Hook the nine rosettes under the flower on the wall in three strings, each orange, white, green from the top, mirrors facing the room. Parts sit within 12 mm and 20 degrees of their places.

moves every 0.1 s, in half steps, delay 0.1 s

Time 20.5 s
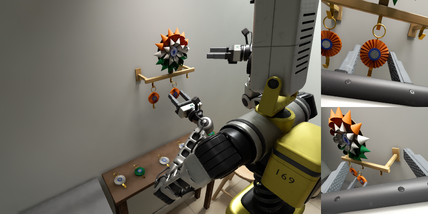C530 R553551462406507535535501594110e619615466 L514593451448468579584501555054e501649362

L484500525
L488512518
L493516508
L499518502
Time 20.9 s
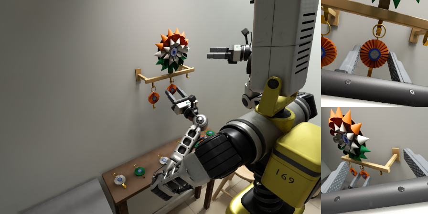C530 R553551463406507535535501594110e619615466 L511593455449464578584501555054e499648363

L500516500
L500510500
hold
hold
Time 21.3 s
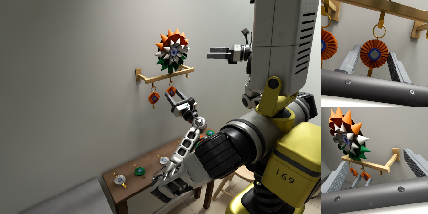C530 R553551462406507535535501594110e619615466 L511596455449464578584501555054e499648361

hold
L500502500500500500514
hold
hold
hold
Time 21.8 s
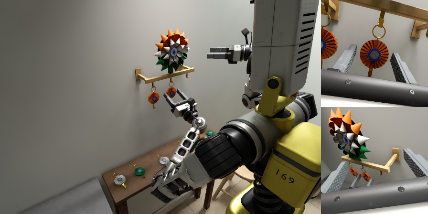C530 R553551462406507535535501594110e619615466 L511596455449464579584501555068e499648361

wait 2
R503518506497502496460 L502508483496498495500
R507542513493506492460 L501520464491496491500
R510568519490508485460 L491542450486496488500
R511590522486510481500 L476562441481494485500
